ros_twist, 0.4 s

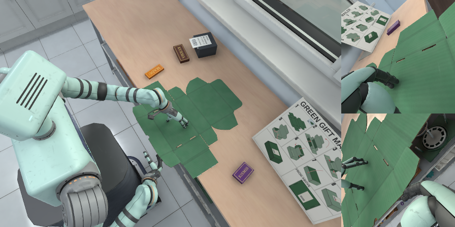R 286 -101 54, 25 97 -2, 52 -16 -84, 81, tips 12 -11 103, 17 92 103, 3 89 105. L 472 -13 13, 1 -2 -100, -61 79 -2, 81, tips 12 9 104, 18 -87 105, 3 -87 104. Base. Camera 219 -423 1021, 23 42 -88, 84 -54 -4

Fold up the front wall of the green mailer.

right_twist: {linear: {x: 0.073, y: 0.043, z: 0.096}, angular: {x: 0.00, y: 0.00, z: 0.00}}
right_gripper: {position: 0.081}
right_thumb: {thumb_x: 0.000, thumb_y: 0.000, thumb_z: 0.000}
right_index: {index_x: 0.002, index_y: -0.003, index_z: 0.002}
right_middle: {middle_x: 0.000, middle_y: 0.000, middle_z: 0.000}
left_twist: {linear: {x: -0.001, y: 0.000, z: 0.000}, angular: {x: 0.00, y: 0.00, z: 0.00}}
left_gripper: {position: 0.081}
left_thumb: {thumb_x: 0.002, thumb_y: -0.001, thumb_z: -0.001}
left_index: {index_x: 0.000, index_y: 0.000, index_z: 0.000}
left_middle: {middle_x: 0.000, middle_y: 0.000, middle_z: 0.000}
cmd_vel: {linear: {x: 0.000, y: 0.000}, angular: {z: 0.000}}
